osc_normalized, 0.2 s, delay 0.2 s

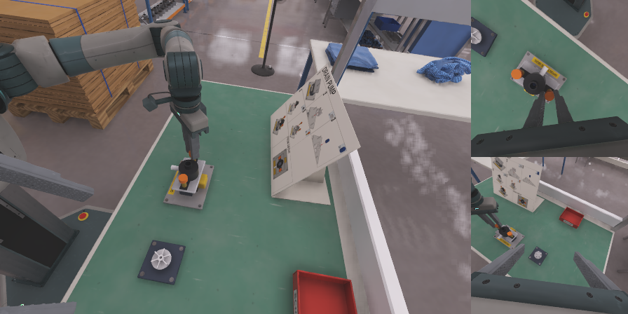R 528 -127 319, 54 25 -80, 42 -91 0, 128. L 555 231 105, 0 1 -100, -69 72 0, 23. Base. Camera 714 -188 590, -4 66 -75, 98 16 8

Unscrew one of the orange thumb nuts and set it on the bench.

[0.000, 0.000, 0.000, 0.000, 0.000, 0.000, -1.00, 0.000, 0.000, 0.000, -0.005, -0.007, 0.670, 1.00, 0.000, 0.000, 0.000]
